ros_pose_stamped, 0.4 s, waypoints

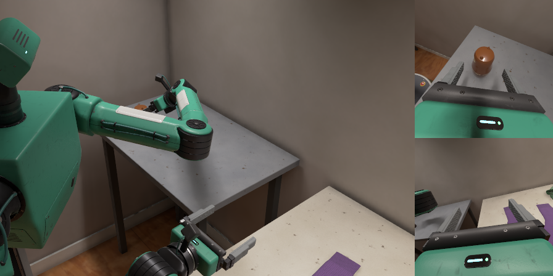R 571 -147 1082, 66 75 -7, 74 -66 -11, 110. L 257 641 948, -69 44 -57, 54 84 0, 90. Base. Camera 558 -804 1709, -5 85 -52, 100 6 1
right_pose: {position: {x: 0.5707, y: -0.1473, z: 1.0824}, orientation: {x: -0.683, y: -0.264, z: -0.604, w: 0.316}}
right_gripper: {position: 0.1100}
left_pose: {position: {x: 0.2567, y: 0.6411, z: 0.9484}, orientation: {x: -0.248, y: -0.852, z: -0.127, w: 0.444}}
left_gripper: {position: 0.0898}
base: {forward: 0.0000, left: 0.0000, turn_left: 0.000}

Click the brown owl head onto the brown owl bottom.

right_pose: {position: {x: 0.5704, y: -0.1474, z: 1.0820}, orientation: {x: -0.682, y: -0.264, z: -0.604, w: 0.316}}
left_pose: {position: {x: 0.2918, y: 0.6174, z: 0.9789}, orientation: {x: -0.247, y: -0.852, z: -0.125, w: 0.444}}
